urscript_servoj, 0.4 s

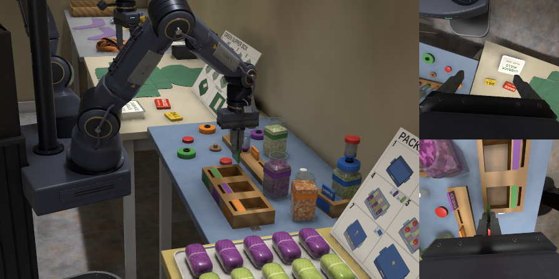R joints 25 24 20 106 -35 54 -62, 431 -297 98, 0 0 -100, -98 22 0, 5. L joints -21 -6 -10 107 -21 84 14, 328 256 286, 0 0 -100, 0 100 0, 110. Torso joints 502. Base. Camera -404 -1517 742, 48 79 -39, 86 -51 3
servoj([0.4313, 0.4149, 0.3435, 1.8550, -0.6165, 0.9424, -1.0841]) # right
rq_move(244) # right
servoj([-0.3628, -0.1095, -0.1831, 1.8645, -0.3664, 1.4603, 0.2364]) # left
rq_move(0) # left
set_torso([0.502])
set_base([0.000, 0.000, 0.0000])

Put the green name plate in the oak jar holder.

servoj([0.5171, 0.2329, 0.3223, 2.1226, -0.5942, 0.8116, -1.1266]) # right
rq_move(255) # right
servoj([-0.3626, -0.1073, -0.1835, 1.8631, -0.3665, 1.4591, 0.2360]) # left
